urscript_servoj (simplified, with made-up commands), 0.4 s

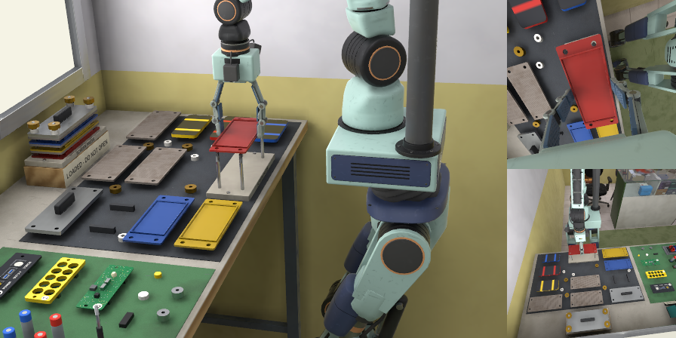R joints -34 6 -36 138 6 37 -98, 335 -7 124, 0 -1 -100, -100 -2 0, 83. Torso joints 393. Base. Camera -194 1584 776, 27 -87 -41, -96 -28 -5
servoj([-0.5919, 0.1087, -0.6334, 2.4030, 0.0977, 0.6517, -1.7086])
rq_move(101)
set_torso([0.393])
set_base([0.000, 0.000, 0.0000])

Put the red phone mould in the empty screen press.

servoj([-0.5510, 0.1869, -0.6019, 2.4232, 0.1869, 0.5709, -1.7918])
rq_move(119)
set_base([0.000, 0.000, 0.0001])
